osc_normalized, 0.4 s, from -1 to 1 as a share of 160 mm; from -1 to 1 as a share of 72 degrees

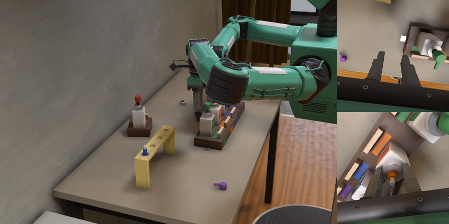R 449 85 133, 0 -1 -100, 60 80 0, 34. L 437 295 215, 0 0 -100, 6 -100 0, 30. Base. Camera -105 1645 867, 40 -81 -43, -90 -43 -3

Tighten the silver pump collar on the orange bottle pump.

[0.002, 0.001, -0.003, 0.004, 0.002, -0.377, 0.54, 0.000, 0.000, 0.000, 0.000, 0.000, 0.000, 0.45, 0.000, 0.000, 0.000]
